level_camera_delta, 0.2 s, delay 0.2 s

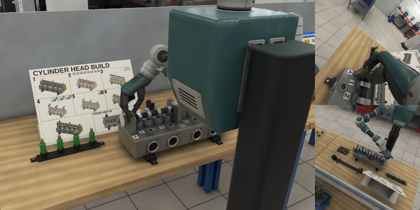R -73 467 956, -1 100 0, -93 -1 -37, 1, tips 8 43 121, 26 63 126, 6 56 124, -10 43 56, -22 42 51. Base. Camera 640, 1 42 91, 100 -3 0

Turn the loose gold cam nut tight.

R499498496501512501499t508512496i496486495m499492496r500499500l501499500 B500500500
